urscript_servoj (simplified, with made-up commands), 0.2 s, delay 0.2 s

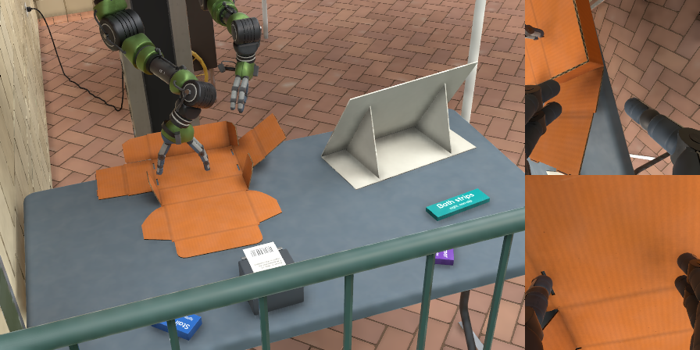R joints -28 27 53 -32 -104 -54, 544 -40 778, 1 1 -100, 17 99 1, 119, tips 0 -68 149, 12 68 148, -12 68 148. L joints 3 -23 119 1 -103 -30, 365 183 832, 47 -33 -82, -75 34 -57, 59, tips 0 20 145, 12 -56 147, -12 -56 147. Torso joints 674. Base. Camera 2211 -247 1876, -80 21 -57, 29 96 -5
right: servoj([-0.4831, 0.4689, 0.9281, -0.5502, -1.8128, -0.9389])
right: rq_move(14)
right: set_thumb([0.000, -0.068, 0.149])
right: set_index([0.012, 0.068, 0.148])
right: set_middle([-0.012, 0.068, 0.148])
left: servoj([0.0441, -0.4032, 2.0816, 0.0243, -1.8010, -0.5280])
left: rq_move(135)
left: set_thumb([0.000, 0.020, 0.145])
left: set_index([0.012, -0.056, 0.147])
left: set_middle([-0.012, -0.056, 0.147])
set_torso([0.674])
set_base([0.000, 0.000, 0.0000])

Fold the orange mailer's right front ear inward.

right: servoj([-0.4166, 0.0650, 1.6208, -0.5030, -1.7195, -1.1955])
right: rq_move(0)
right: set_thumb([0.000, -0.074, 0.146])
right: set_index([0.012, 0.074, 0.146])
right: set_middle([-0.012, 0.073, 0.147])
left: servoj([-0.2230, -0.1858, 1.9447, -0.2621, -1.8058, -0.7369])
left: rq_move(0)
left: set_thumb([0.000, 0.075, 0.146])
left: set_index([0.012, -0.074, 0.146])
left: set_middle([-0.012, -0.074, 0.147])
set_base([0.000, 0.000, -0.0001])
